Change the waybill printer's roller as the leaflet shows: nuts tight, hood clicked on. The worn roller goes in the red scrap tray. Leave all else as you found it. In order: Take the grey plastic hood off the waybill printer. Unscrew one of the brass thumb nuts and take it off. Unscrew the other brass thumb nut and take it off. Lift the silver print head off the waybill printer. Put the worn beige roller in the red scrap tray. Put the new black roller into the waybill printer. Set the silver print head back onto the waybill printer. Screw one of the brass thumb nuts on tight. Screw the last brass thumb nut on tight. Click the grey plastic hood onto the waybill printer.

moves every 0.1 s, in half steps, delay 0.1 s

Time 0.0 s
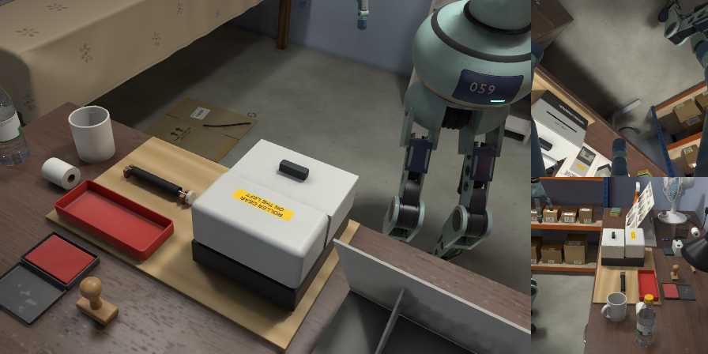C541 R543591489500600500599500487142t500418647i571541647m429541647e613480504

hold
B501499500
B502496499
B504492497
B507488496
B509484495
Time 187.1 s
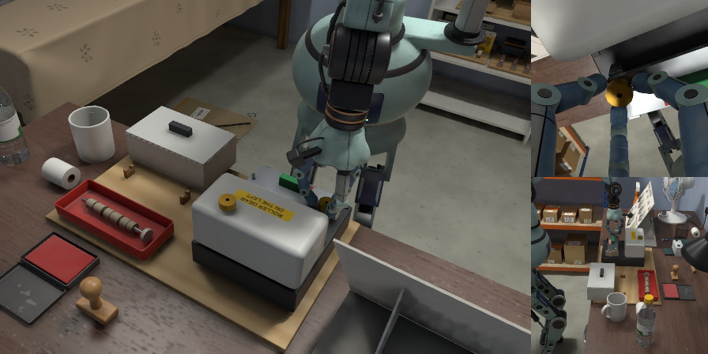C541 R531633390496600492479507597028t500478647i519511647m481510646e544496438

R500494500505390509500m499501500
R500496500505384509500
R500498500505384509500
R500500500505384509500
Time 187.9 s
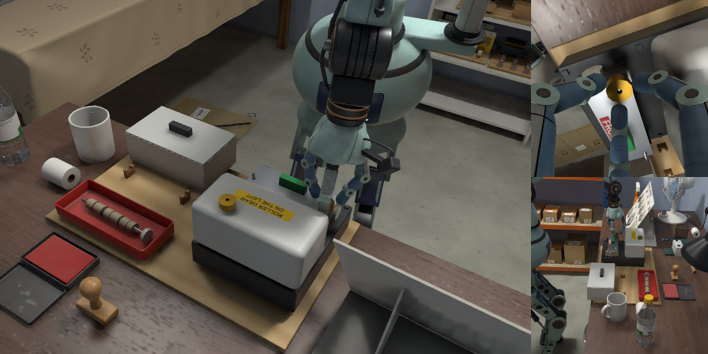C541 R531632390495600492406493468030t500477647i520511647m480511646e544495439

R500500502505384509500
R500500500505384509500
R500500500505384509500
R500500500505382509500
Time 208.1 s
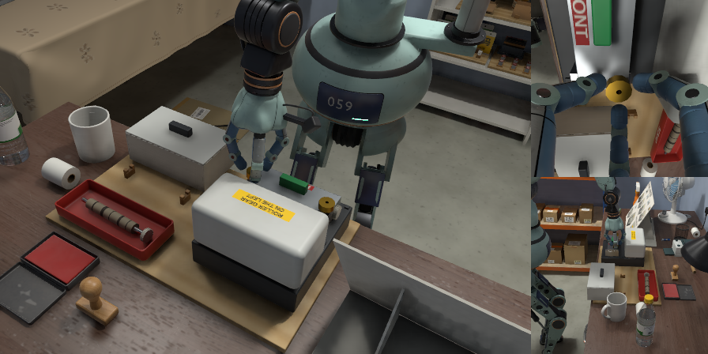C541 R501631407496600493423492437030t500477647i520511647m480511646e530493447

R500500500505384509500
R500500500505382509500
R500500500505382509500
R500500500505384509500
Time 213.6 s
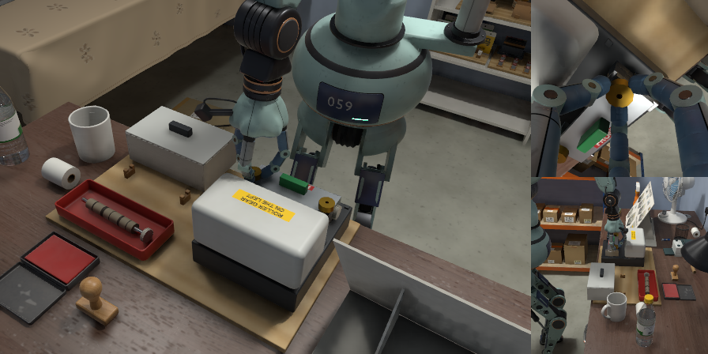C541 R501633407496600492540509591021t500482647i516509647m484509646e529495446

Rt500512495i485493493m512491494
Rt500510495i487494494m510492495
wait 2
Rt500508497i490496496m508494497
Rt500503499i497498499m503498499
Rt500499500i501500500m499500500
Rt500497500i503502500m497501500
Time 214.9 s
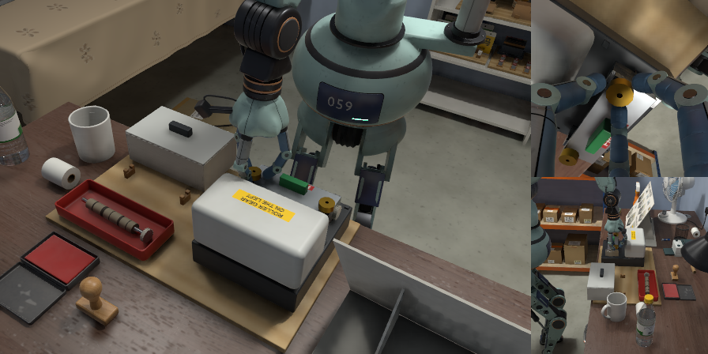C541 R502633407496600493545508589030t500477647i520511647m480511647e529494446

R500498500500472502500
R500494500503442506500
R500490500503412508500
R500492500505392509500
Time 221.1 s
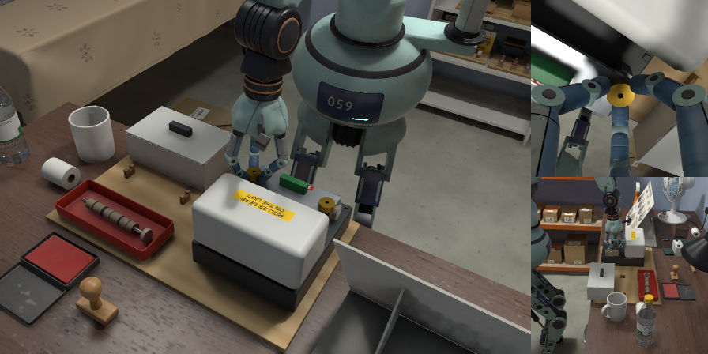C541 R502633407496600493423502564021t500482646i517509646m485510646e529495445

R500500498493618491500
R500500498493620493500
R498500500495614493500t500512495m513489492
R498500500495598493500
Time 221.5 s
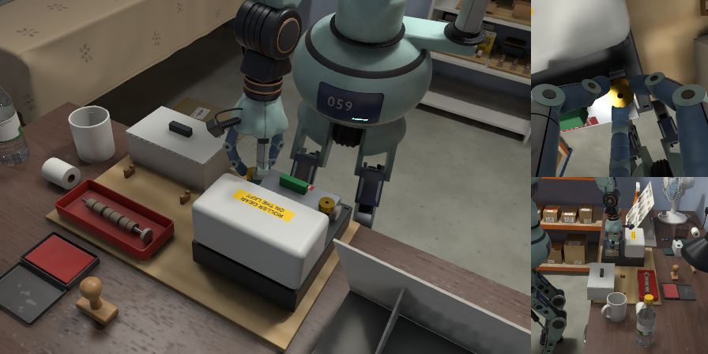C541 R502633407496600492491507599021t500482646i517509646m485509645e529495445

R498500500497576494500
R500498500498542496500
hold
R500500500500502500500t500511495i488494494m512491494
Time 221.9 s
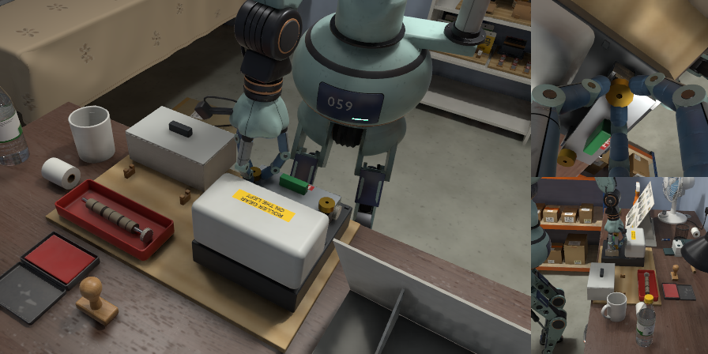C541 R502633407496600492545509589021t500481646i516509645m484509646e529495445

Rt500509496i490496496m509493496
hold
Rt500507497i492497497m507494497
Rt500502499i497499499m503498499
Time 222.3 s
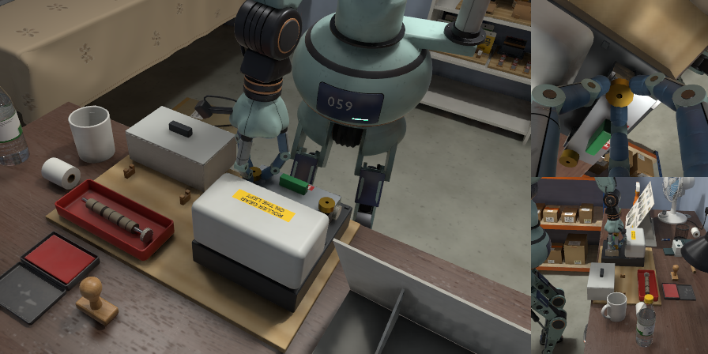C541 R502633407496600493546509588023t500480647i517510646m484509646e529495445

Rt500499500i501500500m499500500
Rt500497500i503501500m498501500
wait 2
R500500500500496500500i499500500
R500496500500470502500t500499500i499500500m499501500
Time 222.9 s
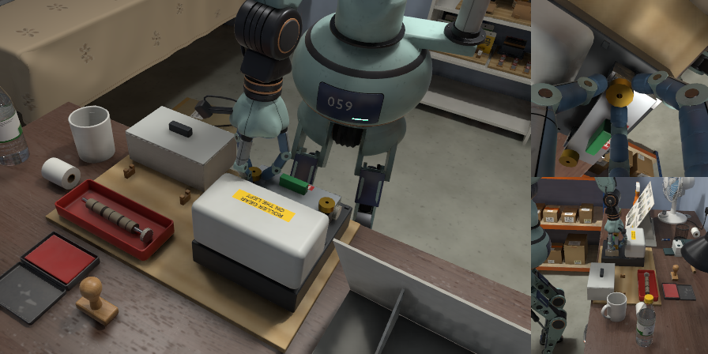C541 R502633407496600492546509588027t500478647i519511646m482510646e529495445

R500492500503440506500
R500490500505414507500
R500492500505392509500
R500496500505384509500i501500500
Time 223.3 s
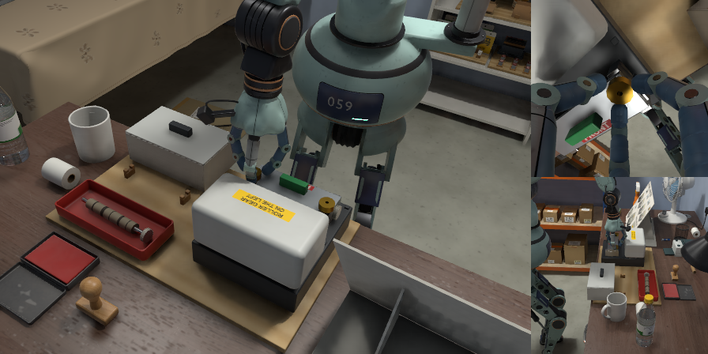C541 R502632407496600493496507600028t500477647i519511646m481511646e530493447

R500500500505384509500m499501500
R500500500505382509500
R500500500505382509500i501501501
R500500500507382509500
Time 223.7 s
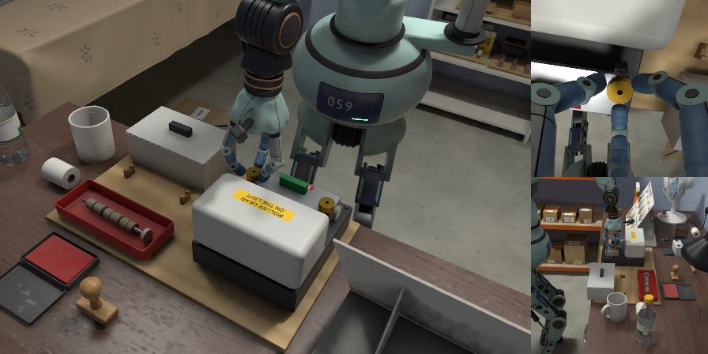C541 R502631407495600492420501560029t500477647i519511646m480512646e530493447

R500500500507382509500
R500500500505384509500
R500500500505382509500i501500500
R500500500505382509500
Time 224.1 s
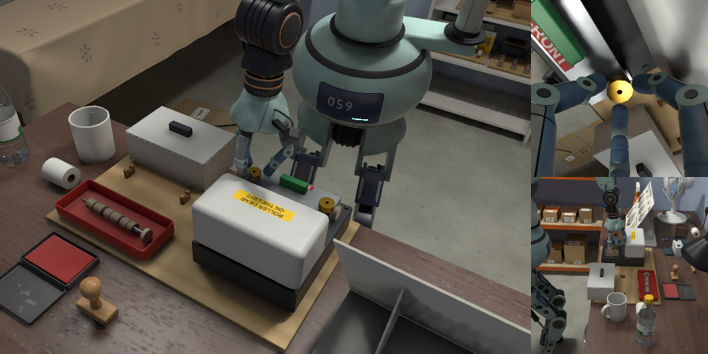C541 R502631407495600492401494488030t500477647i519512647m480512646e530493447

R500500500505384509500
R500500500507382509500
R500500500507384509500
R500500500505382509500
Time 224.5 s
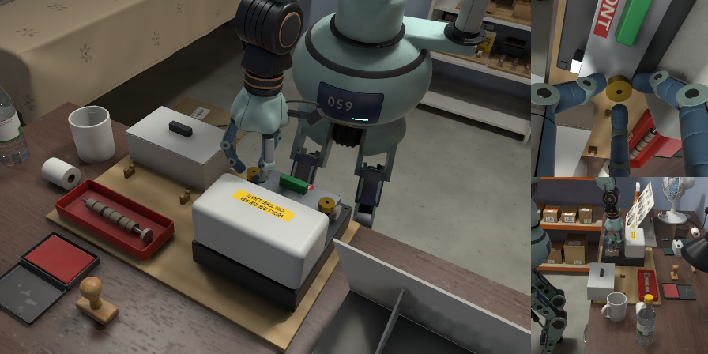C541 R502631407496600492448491415030t500477647i520512647m480512646e530493447

R500500500505380509500
R500500500505384509500
R500500500505384509500
R500500500505382509500
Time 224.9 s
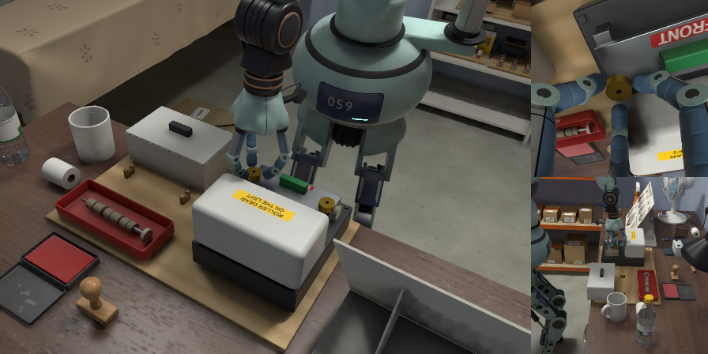C541 R502631407496600492533494406030t500477647i520512647m480512646e530493447

R500500498505382509500
R500502500505382511500
R500502500505382511500
R500504500507382509500
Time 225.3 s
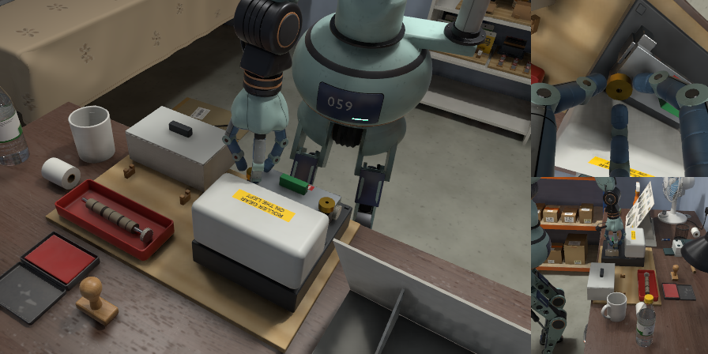C541 R502631407496600492594501466030t500477647i520512647m480512646e529493447

R500506500507386509500
R500508500505402507500
R500506500503424506500
R498504500500458504500
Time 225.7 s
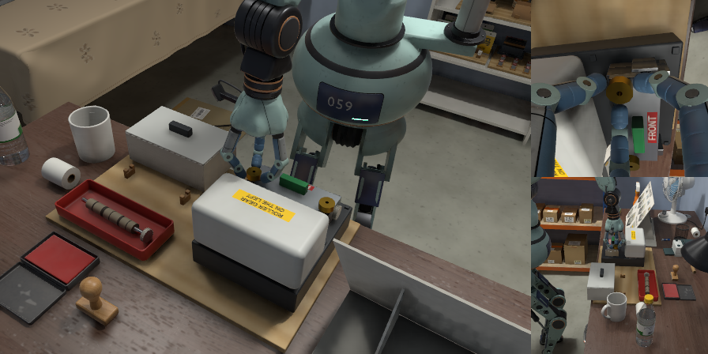C541 R502633407496600493588507546030t500477647i520512647m480512646e529494446

R500502500500486502500
hold
hold
Rt500505500i495497500m503498500
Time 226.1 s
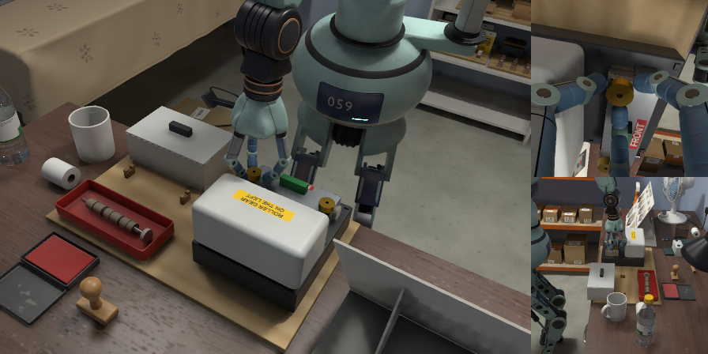C541 R502633407496600493578508562030t500477647i520512647m480512646e529495445

hold
Rt500505500i495497500m504498500
Rt500500499i500500499m504498500
R500500500t500503499i497498499m501499500
Rt500508497i490494496m506496497
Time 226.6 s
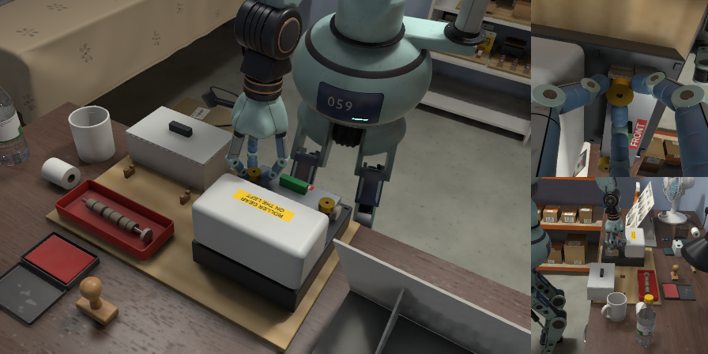C541 R502633407496600493578508562025t500480647i518511647m483510647e529495445

Rt500512495i485491493m511494494
Rm511494494
R500500500500506500500i487492493
R500500500498530498500t500510496
R500500500497558494500
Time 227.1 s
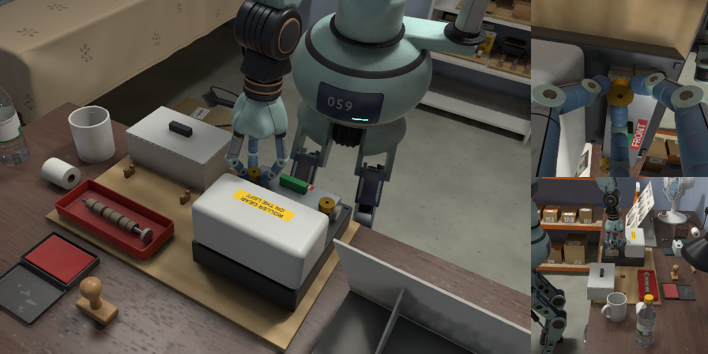C541 R501633407495600493583508555022t500482647i517509647m484510646e529495445

R500500500495588493500
R500500500495606493500i486493493m510493494
R500500500495614491500t500512495i484492492m512491493
R500500500495620491500t500513494i483491491m514490492
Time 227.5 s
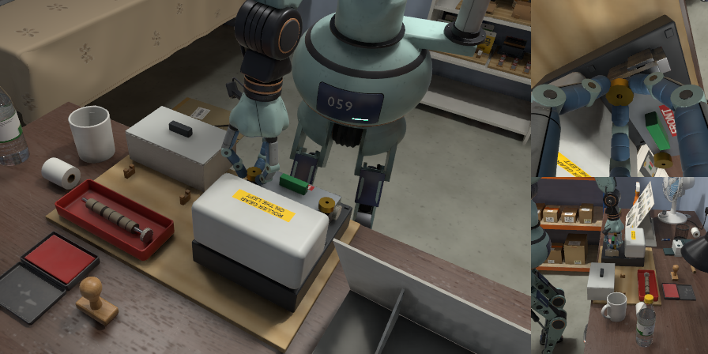C541 R501633407496600493598503482021t500482647i517509647m484510646e529495445

R500500500495618491500i482491491
R502500500493618491500t500513494m514490491
R502500500493618491500
R500500500495618491500
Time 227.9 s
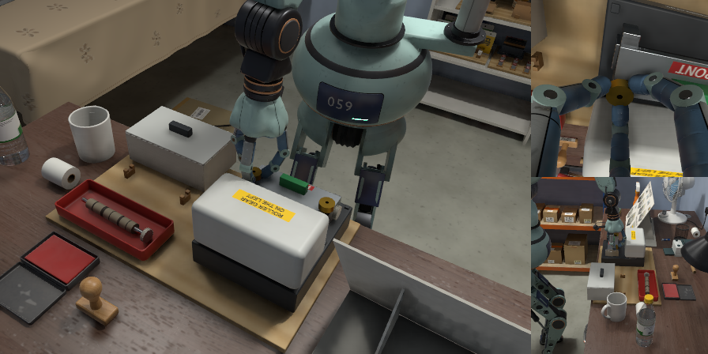C541 R501633407495600493549496413021t500482646i516509647m484510646e529495445

R500498498495618489500
R500498498493618491500t500511495i484493492m513490492
R500500498493616491500t500513494i482492490m515489491
R500500498493616491500m514489491
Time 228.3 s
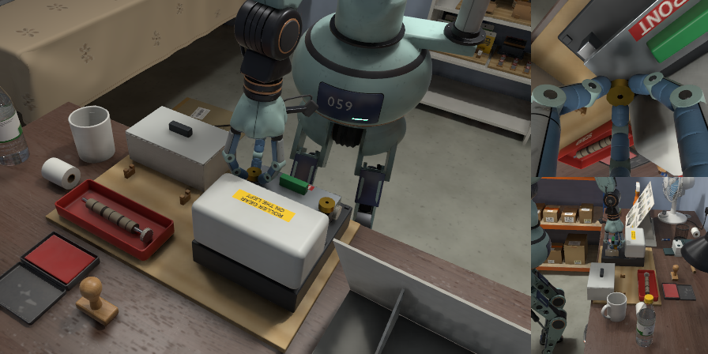C541 R502633407495600493474492404021t500482646i517509647m484510646e529495445

R500500498493620491500
R500498498493618491500
R500498498493618491500
R500500500495616491500
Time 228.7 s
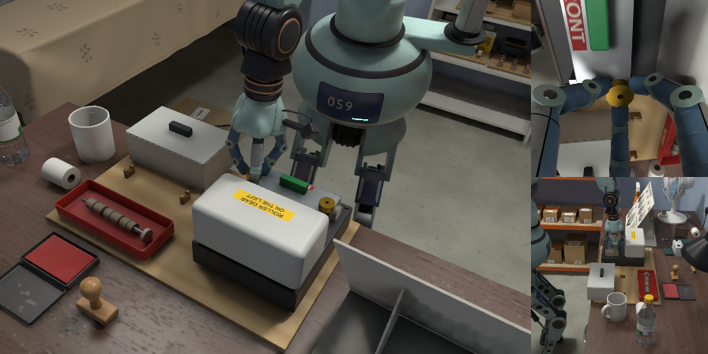C541 R502633407496600492409493459021t500482646i516509647m484510646e529495445

R500500500495620491500
R500500500493618491500
R500500500493620491500
R500500500495616491500
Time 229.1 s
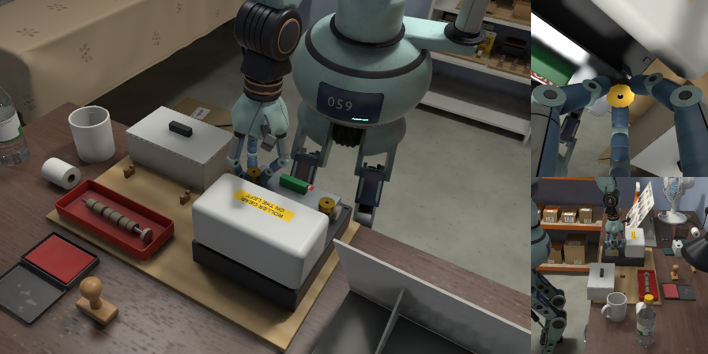C541 R502634407496600492417501555021t500482646i516509647m484510645e529495445

R500500500495618491500
R500500500495618491500
R500500500495618491500
R500500500495614493500i482492490m513489492
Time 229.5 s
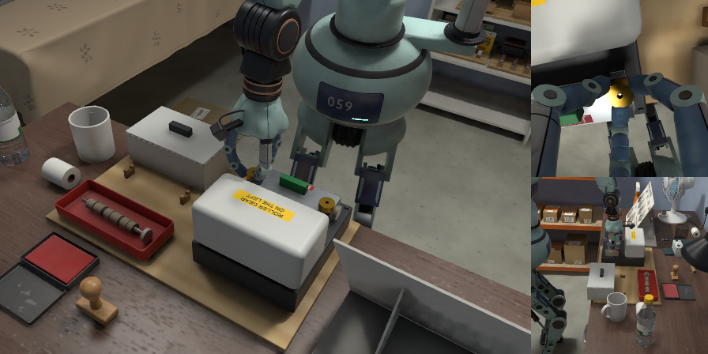C541 R502634407496600493479506598021t500482646i516509647m485510645e529495445

R500500500495598493500
R500498500495576494500
R500498500498542496500
Rt500512495i485494493m511490494
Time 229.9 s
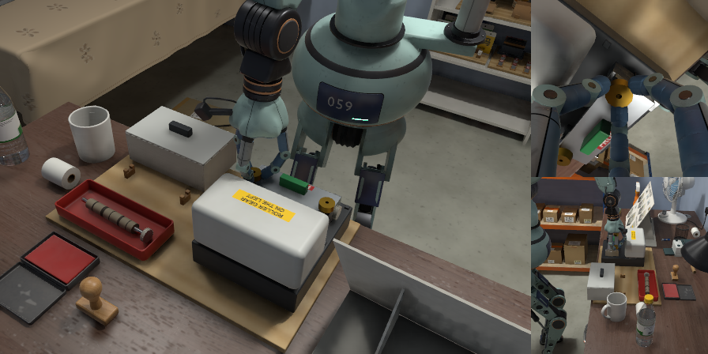C541 R501634407496600492545509589021t500482647i516509646m484509645e529495445

Rt500510496i487496495m509492496
hold
Rt500508497i491496496m507494497
Rt500503499i497498499m503498499
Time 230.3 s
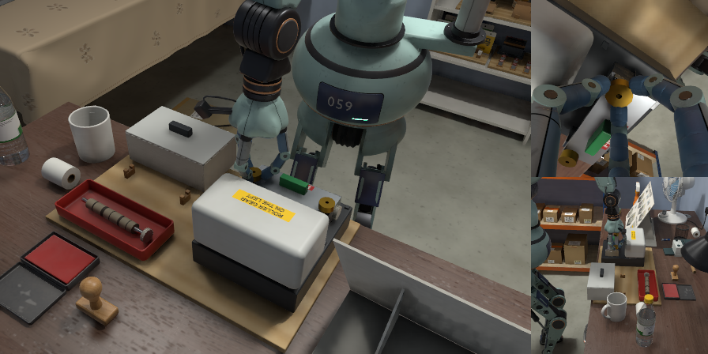C541 R501633407496600492546509589023t500481647i516510647m483509646e529495445

Rt500499500i501500500m499500500
Rt500497500i503501500m498501500
Rt500497499i502501499m497501499
hold
Ri501501500m499500500
Rt500499500m501500500
R500500500500496502500
